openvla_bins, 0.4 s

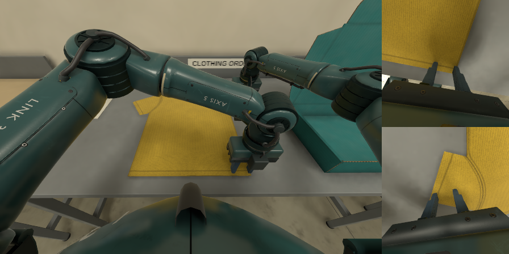R 230 -124 634, 2 57 82, -100 3 0, 36. L 149 122 387, 0 70 71, 100 0 0, 37. Base. Head 0 45. Camera 380, 0 -71 -71

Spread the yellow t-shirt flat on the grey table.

128 130 130 128 128 128 84 128 129 129 128 128 128 80 128 128 128 128 128
